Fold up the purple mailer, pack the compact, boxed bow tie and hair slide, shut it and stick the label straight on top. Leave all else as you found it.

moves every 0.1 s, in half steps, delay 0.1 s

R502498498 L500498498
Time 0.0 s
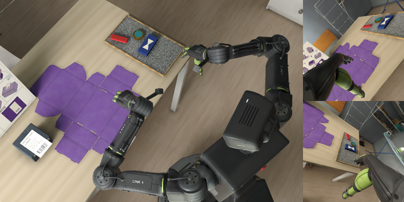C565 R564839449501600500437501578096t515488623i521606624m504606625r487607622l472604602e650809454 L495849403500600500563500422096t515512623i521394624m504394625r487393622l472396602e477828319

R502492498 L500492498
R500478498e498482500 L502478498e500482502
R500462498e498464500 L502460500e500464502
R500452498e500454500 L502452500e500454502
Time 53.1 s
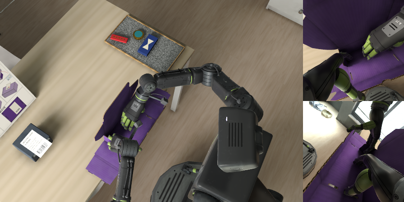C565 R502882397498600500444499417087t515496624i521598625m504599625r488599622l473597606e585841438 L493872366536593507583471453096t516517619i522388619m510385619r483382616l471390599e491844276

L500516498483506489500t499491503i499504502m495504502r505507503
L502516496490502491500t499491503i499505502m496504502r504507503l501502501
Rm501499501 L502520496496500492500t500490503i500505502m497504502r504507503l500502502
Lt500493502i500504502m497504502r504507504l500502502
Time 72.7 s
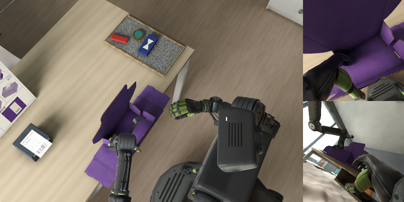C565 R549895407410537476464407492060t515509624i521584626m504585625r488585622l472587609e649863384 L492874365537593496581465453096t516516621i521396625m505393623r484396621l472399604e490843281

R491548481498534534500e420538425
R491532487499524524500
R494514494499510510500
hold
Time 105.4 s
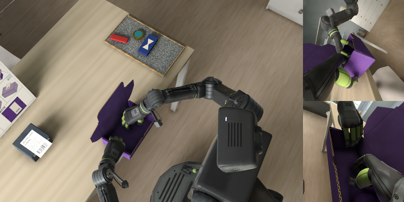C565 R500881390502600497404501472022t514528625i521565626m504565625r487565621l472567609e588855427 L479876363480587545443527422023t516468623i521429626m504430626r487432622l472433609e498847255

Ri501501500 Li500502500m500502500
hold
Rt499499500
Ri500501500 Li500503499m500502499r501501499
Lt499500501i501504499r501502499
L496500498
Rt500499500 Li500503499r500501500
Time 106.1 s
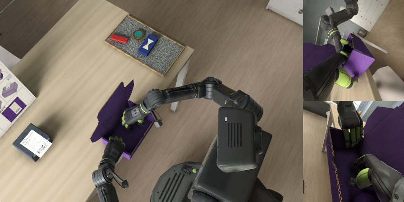C565 R500881390502600498404501472022t514528624i521565625m504565625r487565621l472567609e588855427 L479877363480587545444527422023t515469623i521430626m504431626r488432622l472433609e498848255

L496500496t500498501m500501500
L496498496
L496498496t500497501i500502500
L494498496t500498500i500502500r500501500e496492494
Rt501500500m500506503 L494496494t501488496i500508498m500505498r500502499l500502500
Ri499500500 Lt503475489i500517495m500509496r500505499
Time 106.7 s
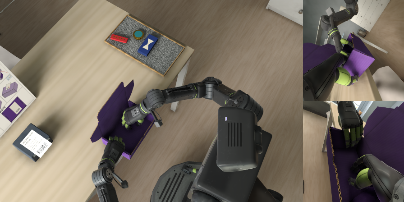C565 R500881390502600497404501472022t514528624i521565625m504565625r487565621l472567609e588855427 L478877363480587545443527422023t515467625i521428626m504429626r487431622l472433610e498847254

L496494496t504466482i499524492m500514495r501507498l501504499
Lt504468483l501505499
Rt501500501 L496492496t504469484r501507498
hold
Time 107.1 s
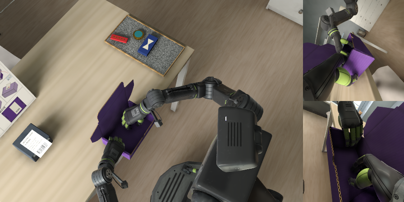C565 R500881390502600497404501471022t514528624i521565625m504565625r487565621l472567609e588855427 L478877362480587544443527422015t515462623i520432625m504433625r488433621l472434609e497846254

Rt502500501 Lt504469484i500519494
Lr500505499
Rm499506503
hold
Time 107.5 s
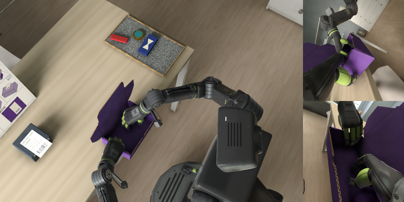C565 R500881390503600498404502471021t514529625i521565625m504565625r487565621l472567609e588855428 L478877362480587544443527422010t516461623i521436624m504435624r488435621l472434609e497846254

hold
Rt502500500i501500500
Rt503500500
hold
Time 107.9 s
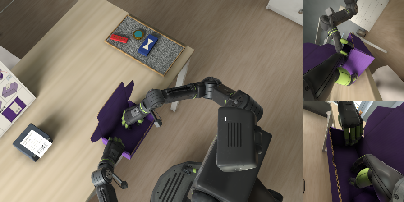C565 R500881390503600498404502471021t514529625i521565625m504565625r487565621l472567609e587855427 L478877362480587544443527422009t516461623i521437624m504436624r488435621l472434609e497846254

hold
Rt503500500
hold
Lt503470484m500507498r500505499l501505499
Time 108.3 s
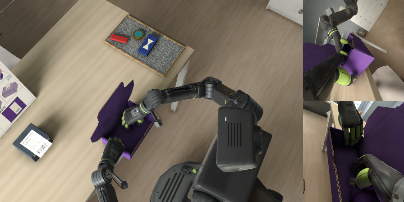C565 R500881390503600498404502471021t514528624i521565625m504565625r487565621l472567609e587855427 L478877362480587544443527422009t516461623i521437624m504436624r488436621l472434609e497846254

Rt504500500 L500492500504498496500
L500488500508498494500
Ri500501501 L500484498513498491500
L500482500515498489500t503469484i499512496r501504499
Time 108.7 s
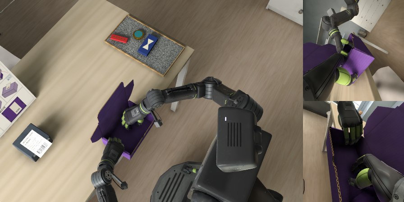C565 R499881389503600498404502471022t515528624i521564625m504565625r487565621l472567609e588855428 L478876362482587547444530423006t515460623i521440624m504439624r487437621l473434609e498847253

L498480500513498491500i499510497m500504499r501504499
Rt502501500 Lt503468483
Li500509497r500504499
hold
Rt500501500m499507504
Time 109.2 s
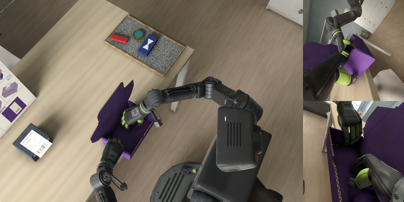C565 R499881389502600497404501471021t517528624i521564625m504564625r487565621l472567609e588855427 L478876362484586549446534423006t515461623i521441623m504440624r488438621l473434609e499848253

Ri499502500 L500484500504500500500t502473487i500505498m500501499l499503500
Rt499501500 L500492504498500508500t501479492i500502500m500499501r500503499l499502500
Ri500503500 L500496504493498518500t501484494i500499500m500498500l500504499
Rt499501500m500508504 L504496504493496524500t500488496m500499501r500503499l500506499
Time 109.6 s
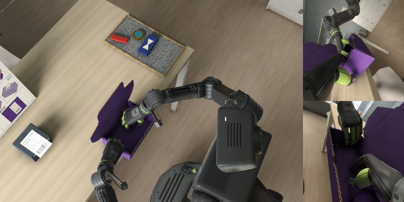C565 R499881389502600498404501471021t517528624i520565625m504565625r487565621l472567609e588855427 L478876362480587546444528422006t515460623i521440624m504438625r488438621l472433609e498847253

Ri500502501 L506496504495496526500t499491497i500499500r500503499l500505499
Rt498501500 L508496504498496530500t499493497m500501499
L508498502504496532500t498493498i500499501r500502499
Rt498501500 L508498502510496533500t500493497i500502500r500501500l501500500
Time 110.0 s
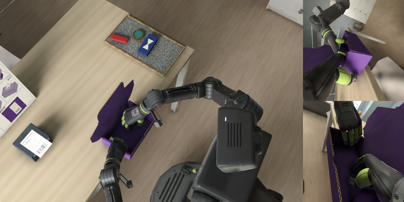C565 R499881389502600498404501471021t516529624i521565626m504565625r487565621l472567609e588855427 L478876362461582541442513419007t516460623i521438624m504438625r487438621l472437609e498846252

L508502500511496527500
L506508500509498519500
Rt498500500i500501500m500508503 L504514502505500510500t500493498i500501500
L504520500m500500501
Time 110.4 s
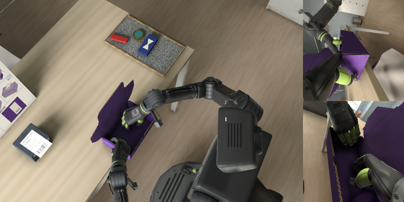C565 R500881389502600498404501472020t515530624i521565626m504565625r487565621l472567609e588855427 L478876362447571546443509419007t517461623i521439624m504438624r487438621l473437609e502848249

L504524500t499493498l499499500
Rt499499500 L504528500
hold
Rt499498500
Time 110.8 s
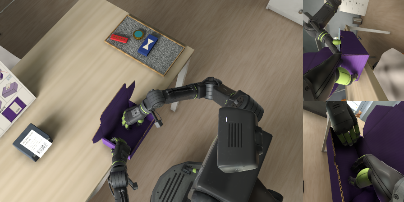C565 R500881389502600498404501472021t515530624i521566625m504565625r487565621l472567609e588855427 L478876362447571546443510419007t516461624i521440625m504438625r487439621l472436609e502849249

hold
Ri501500500
hold
R506520502t500498500i500499500 L504520502498502506500t501490496i500502499m500501499r500501500
R506514502 L504508502491502510500t502486495i499504498m500502499r500502500
R506502502 L504498504487502513500t502485495
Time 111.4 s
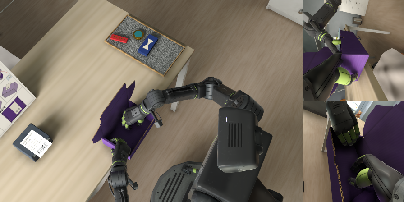C565 R500881389502600498404501472022t514529624i521566625m504565625r487565621l472567609e588855427 L478876362447572545443509418007t515461623i521440625m504438625r487439621l472436609e502849249

R506486502t501500500 L506492504491502514500i500505498m500502499
R494478500500498496500t501501500m501506503 L498490502495500510500t500486495r500503499
R470482498500496498500 L478492497498496506500t500487495i500507498m500503499
R452492497500494500500t500501500m500496498 L458498494500494502500
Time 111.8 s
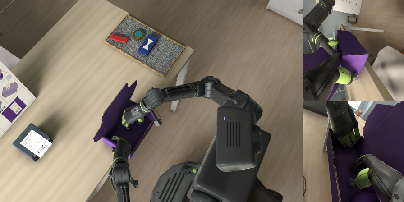C565 R500879390505600498404504471026t515528624i521565625m504572628r487565621l472567609e586854428 L478875363442571540442499419005t516459623i521438624m504438624r487439622l472436609e501849252

R446496499500492500500m499493497 L452500493502494500500r501503499
R446496499500492500500 L452500493502492500500
R448496499500494502500 L454498495500492502500
R448498499500494502500 L456496496500492502500
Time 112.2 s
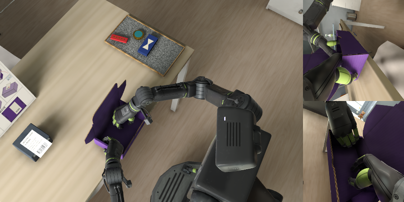C565 R488879390506600498406505466022t515528624i521565625m504566626r487565621l472567609e576851426 L468875361440571537446499416005t516459623i521439624m504439624r488440621l472436609e499847252

R448498501500494500500 L456498496500494500500
R456496500500494500500 L464498496500494500500
R478496499 L482498497
hold
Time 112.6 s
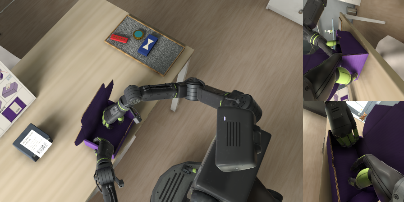C565 R477879390506600498408505462022t515528624i521565625m504565626r487565621l472567609e566848422 L458875360438571534450498413005t516459623i521439624m504439624r488440621l472436609e497845253

Lt499488495r500502499
hold
hold
L500498500
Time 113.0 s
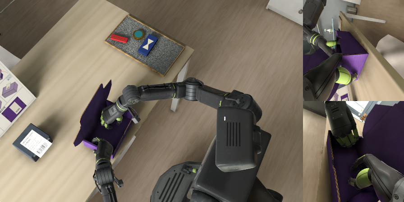C565 R477878389505600499408505462022t515528624i521565625m504565626r487565621l472567609e566848422 L458875360438571534451498413005t516459623i521439624m504439624r488440621l472436609e497845253

R504498502
R506498502
hold
hold
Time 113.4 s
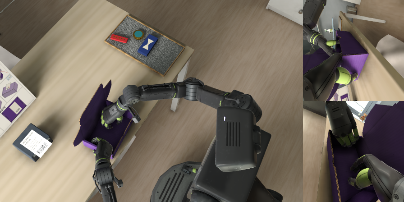C565 R477878390506600499408505462022t515528624i521565625m504565626r487565621l472567609e566848422 L458875360438571534451498413005t516459623i521439624m504439624r487440621l472436609e497845253

hold
B503499499
B511496495
B524490490
R498502504498500500500 B536485486
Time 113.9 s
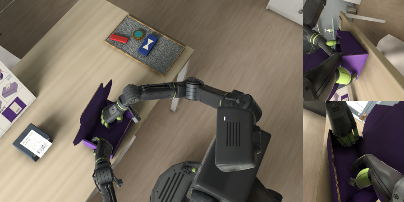C565 R477878391505600499408504462022t515528624i521565625m504565626r487565621l472567609e565848424 L457875362438571534450498413005t516459623i521439624m504439624r487440621l472436609e495845255

Lt498487495m501503499 B545481483
B550480481
B551480480
B547481481
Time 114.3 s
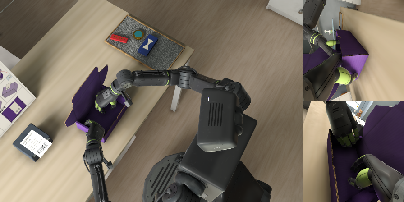C565 R467879412505600498406504467022t515528624i521565625m504565626r487565621l472567609e558848440 L446875384440571537446498416005t515459623i521439624m504439624r487440621l472436609e480845275

B539484485
B527489489
R506494496 B514494494
hold
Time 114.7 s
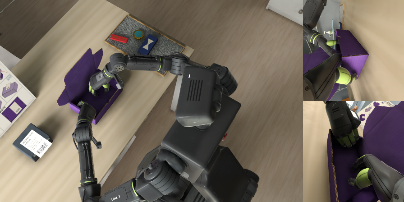C565 R459879432505600497404504471022t515528624i521565625m504565626r487565621l472567609e552848455 L437875405442571539442498418005t515459623i521439624m504439624r487440621l472436609e466845293

L504496494
hold
hold
hold
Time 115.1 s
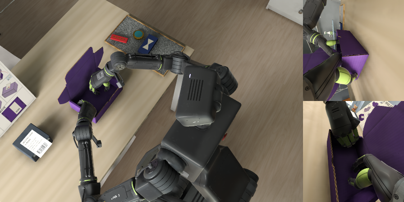C565 R460878432505600498404504471022t515528624i521565625m504565626r487565621l472567609e552848456 L438875405441571540442498418005t515459623i521439624m504439624r487440621l472436609e465845294

hold
hold
hold
hold
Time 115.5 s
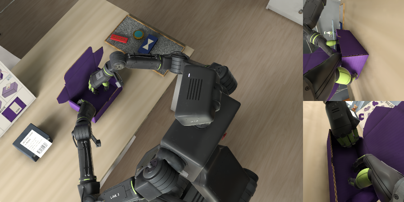C565 R459878433505600497404504471022t515528624i521565625m504565626r487565621l472567609e551848456 L437875406442571540442498419005t515459623i521439624m504439624r487439621l472436609e465845295

R502500500 Lt499488495i500506498
R506508502500504502500 Lt499494498i500503499m500501499r500501500
R508516502500508502500 Lt500501500i500499500m500499500r500499500
R508520500 Lt500502500i500498500m500498500r500497500l500497500
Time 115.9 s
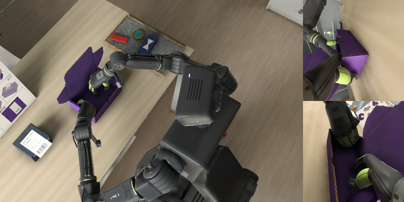C565 R460879433505600497404504472022t515528624i521565625m504565626r487565621l472567609e552849456 L437875405442571540442498418005t515459623i521439624m504439624r487439621l472436609e465845295

R504520500500502500500 L502492500t500504500i500496500m500496500r500495500l500495500
R502514500 L502472500t499516500i500487500m500488500r500490500l500488500
L500450500498500498500t500530500i500475501m500482501r500480500l500479500
L500438502493502486500i500481501m500483501l500485501
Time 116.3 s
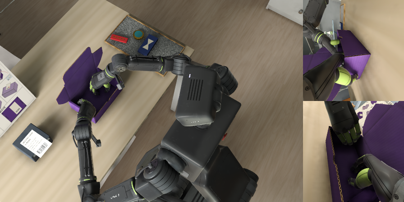C565 R460882433503600497403502475021t515528624i521564625m504564625r487565621l472567609e554850455 L438873405442571540442498418016t515465624i521434625m504434624r487434622l472430609e464845295

Rm501502501 L500436504485504473500t500517500i500490500m500488500r500487500l501492500
Ri500502501 L500444506482504463500m500494500r500494500l500497500
L500452504478500457500
Rt500501500 L498462494480494455500
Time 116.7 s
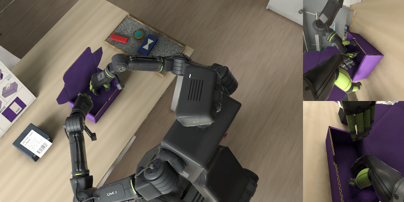C565 R460882433503600497403502475021t515528624i521564625m504564625r487565621l472567609e553850455 L438861406456583534440501420060t515491624i521415625m504416625r487416622l473414610e458837301

L495470486482486457500
Ri500503501m500503502 L491480475484476461500
L490486471486470463500
R506514500 L488490467488466463500
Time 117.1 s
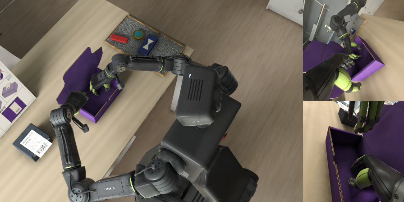C565 R460882433503600497403502475021t515528624i521564625m505564625r487565621l472567609e554850455 L438855402482596520450508414061t515491624i521415625m504415625r487415622l472412609e454832306

Ri500504501m499504502 L488492467488466465500
L488492465486466465500
L488492465486466465500
L488492465488466467500
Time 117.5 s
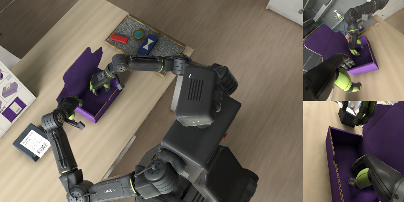C565 R460882433503600497403502475020t515529624i521564625m504564625r487565621l472567609e554850455 L436854395505599509475510404061t515491624i521415625m504415625r487415622l472412609e454831303

Ri500505501 L486494467488466465500
Rm499505502 L484494469490466465500
L479494475492466465500
L469496486498466466500
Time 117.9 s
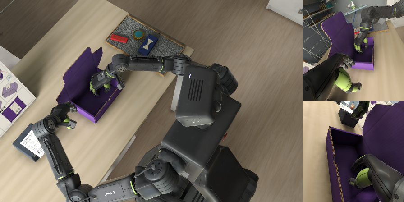C565 R460882433503600497403502475020t515529624i521564625m504564625r487565621l472567609e554850455 L433852387529595505503505400061t515491624i521415625m504415625r487415622l472412609e454829299

Ri501505501m500505502 L458498500506466466500
L451500509510464468500
Ri501506501 L449500511512464469500
L449500513514464469500
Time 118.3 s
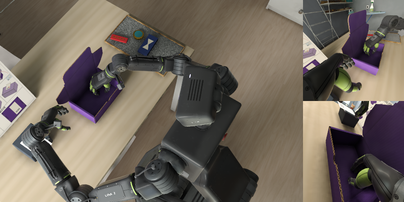C565 R460882433503600497403502475020t515529624i521564625m504564625r487565621l472567609e554850455 L426852387550585518529503404061t515491624i521415625m504415625r487415622l472412609e454830300

L449500515514464471500
Rm500506503 L444500531514464473500
L439500549513466477500
L438500569511472481500
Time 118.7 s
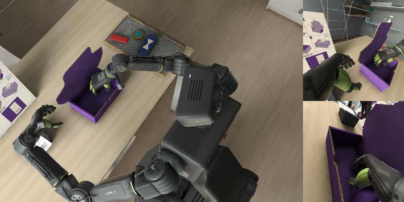C565 R460882433503600497403502475021t515529624i521565625m504565625r487565621l472567609e554850455 L414851391560569541554503416061t515491624i521415625m504415625r487415622l472412609e455833304

Rm499506503 L445498581509476486500
L483498587506482492500
L519498581504488496500e506506532
L525498551502494500500
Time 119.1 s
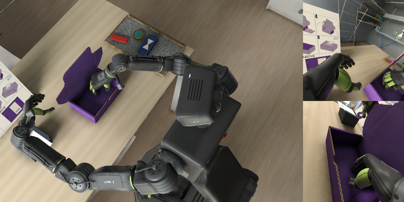C565 R460882433503600497403502475021t515529624i521565625m504564625r487565621l472567609e554850455 L404851408559558556568501426061t515491624i521415625m504415625r487415622l472412609e453831320

hold
hold
Rm499507503
Rt501500500i500504501 L504498498502500502500
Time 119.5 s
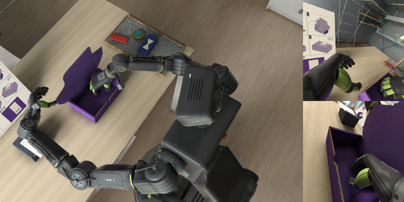C565 R460882433503600497403502475021t515529624i521566625m504564625r487565621l472567609e554850455 L407851414558557558570502428061t515491624i521415625m504415625r487415622l472412609e454832322

L521496485508498508500
Rt501499501 L540494472513498513500
Ri500504502m500507504 L552496471
L557500481504500502500
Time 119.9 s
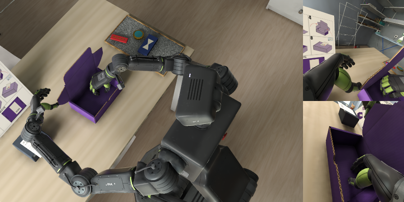C565 R460881433503600497403502475021t515529624i521566625m504564625r487565621l472567609e554850455 L411850411554557561570509429060t515490624i521415625m504415625r487415622l472412609e456837314

R504514502t501499500i500503501 L560504497
Rm500508503 L562504509t502504500
Rt500500499 L559502525t503504501
L550502533500500500500t503505501
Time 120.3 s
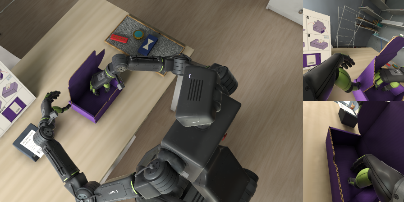C565 R460881433503600497403502475021t516528625i521565626m504564626r487565621l472567609e554850455 L423851410553557562570511430058t513488624i521415625m504415625r487415622l472412609e460842304

Rt499500500m500509503 L531500524
hold
L502498502t502501500
hold
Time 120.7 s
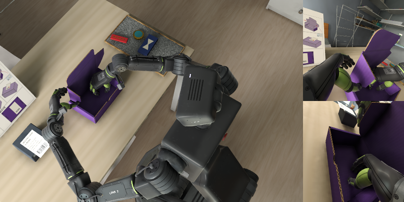C565 R460881433503600497403502475022t515528625i521565626m504564625r487565621l472567609e554850455 L429852414553557562570511430062t515493625i521415625m504415625r487415622l472412609e461843304

Rm500509503 L504498504t502497500i500506500m500506500r500506500l500505500
Ri499503500 L505498512498500498500t501490500i500512500m500512500r500512500l500511500
Rm499510503 L509498521494500496500t500489500i500512500m500512500r500512500l500511500
L511498525492500494500t500489500i500512500m500512500r500512500l500510499
L509498525494498494500t500490500i500512500m500512500r500512500l500511500
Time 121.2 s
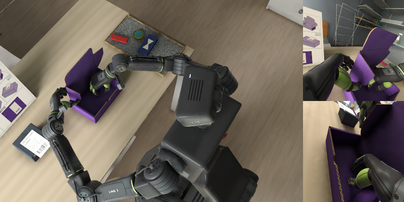C565 R460881433503600497403502475022t515528625i521566625m504564625r487565621l472567609e554850455 L430851416555557561570509429047t515487625i521425625m504425625r487425622l472422610e460843307

Ri500501501 L505498522494498494500t500502499i500509500m500512500r500512500l500511500
L503498518494500496500t501494499i500502500m500500499r500504500l500505500
Rm500510503 L503498518494500496500t501492498i500499499m500496499
L501498518496500496500t502485498i500502499m500498499r500502500l500503500
